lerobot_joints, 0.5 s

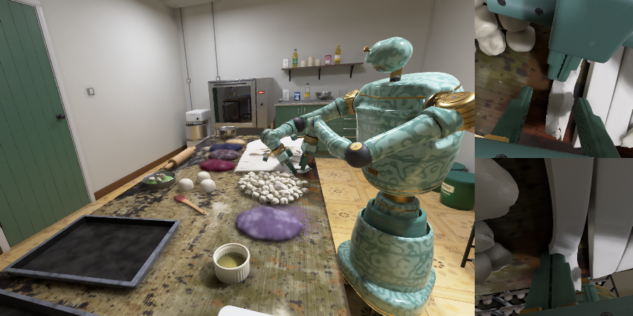R joints 76 30 -71 79 -130 132 20, 468 -153 18, -54 18 -82, -33 -94 1, 0. L joints 74 -11 -77 89 90 -127 115, 433 -142 46, 25 -7 -97, -31 -95 -1, 46. Torso joints 227. Base. Camera 916 831 445, -16 -94 -31, -98 18 -6
{"right_j1.pos": 76.2, "right_j2.pos": 30.1, "right_j3.pos": -71.4, "right_j4.pos": 78.6, "right_j5.pos": -129.7, "right_j6.pos": 131.9, "right_j7.pos": 20.0, "right_grip.pos": 0, "left_j1.pos": 74.0, "left_j2.pos": -10.7, "left_j3.pos": -77.2, "left_j4.pos": 89.2, "left_j5.pos": 90.3, "left_j6.pos": -127.2, "left_j7.pos": 115.5, "left_grip.pos": 42, "t1.pos": 227.0, "forward.pos": 0.0, "left.pos": 0.0, "turn_left.pos": 0.0}

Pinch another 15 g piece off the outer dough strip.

{"right_j1.pos": 75.4, "right_j2.pos": 29.9, "right_j3.pos": -71.0, "right_j4.pos": 78.6, "right_j5.pos": -129.8, "right_j6.pos": 130.8, "right_j7.pos": 20.3, "right_grip.pos": 0, "left_j1.pos": 70.1, "left_j2.pos": -10.9, "left_j3.pos": -78.6, "left_j4.pos": 85.3, "left_j5.pos": 82.6, "left_j6.pos": -121.0, "left_j7.pos": 108.9, "left_grip.pos": 7, "t1.pos": 226.5, "forward.pos": 0.0, "left.pos": -0.1, "turn_left.pos": 0.0}
